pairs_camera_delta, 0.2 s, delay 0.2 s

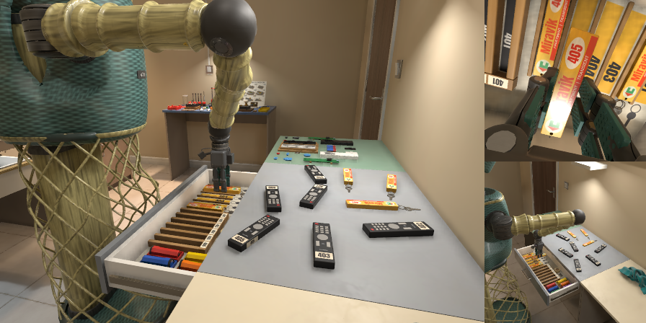R -79 92 1121, 2 95 31, 25 -31 92, 30. Base. Camera 1214, -1 -95 -31

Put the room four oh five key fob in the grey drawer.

position x=-43 y=+28 z=+21 rotation rx=+0.1 ry=+0.1 rz=-0.1 grip=-9 | base forward=+0 left=+0 turn_left=+0.0
